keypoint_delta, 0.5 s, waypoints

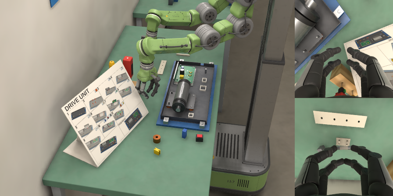R -16 1178 1914, -14 99 1, -10 0 -100, 32, tips 19 -23 146, 18 24 146, -18 6 141, -18 -6 141. L -17 1126 1511, 0 100 0, -82 0 -57, 14, tips 19 15 147, 18 -15 147, -18 -15 146, -18 15 147. Base. Camera 1246, -1 61 79, 100 2 0

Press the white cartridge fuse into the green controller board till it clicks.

R563470482481501459534501502t500523491i500468486m500489495r500511495 L500500500t500501500i500499500m500500501r500500500 B500500500
